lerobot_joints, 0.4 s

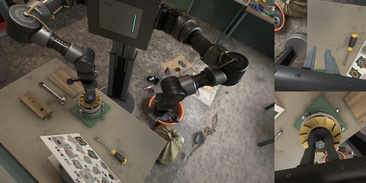R joints 96 4 -117 111 -63 -4 66, 418 -55 177, 1 0 -100, -78 -63 -1, 26. L joints 102 45 -117 112 -70 2 37, 480 320 232, 0 -1 -100, 88 -48 1, 22. Torso joints 881. Base. Camera 860 194 973, -58 0 -81, -25 95 18
{"right_j1.pos": 95.9, "right_j2.pos": 3.9, "right_j3.pos": -117.4, "right_j4.pos": 110.7, "right_j5.pos": -62.9, "right_j6.pos": -4.0, "right_j7.pos": 65.7, "right_grip.pos": 24, "left_j1.pos": 102.5, "left_j2.pos": 44.5, "left_j3.pos": -116.6, "left_j4.pos": 111.7, "left_j5.pos": -69.9, "left_j6.pos": 1.8, "left_j7.pos": 37.0, "left_grip.pos": 20, "t1.pos": 880.9, "forward.pos": 0.0, "left.pos": 0.0, "turn_left.pos": 0.0}

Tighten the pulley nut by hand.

{"right_j1.pos": 99.2, "right_j2.pos": 2.2, "right_j3.pos": -121.9, "right_j4.pos": 111.3, "right_j5.pos": -57.4, "right_j6.pos": -2.5, "right_j7.pos": 11.4, "right_grip.pos": 24, "left_j1.pos": 102.6, "left_j2.pos": 44.5, "left_j3.pos": -116.5, "left_j4.pos": 111.8, "left_j5.pos": -70.0, "left_j6.pos": 1.9, "left_j7.pos": 37.1, "left_grip.pos": 20, "t1.pos": 879.7, "forward.pos": -0.1, "left.pos": 0.0, "turn_left.pos": 0.0}
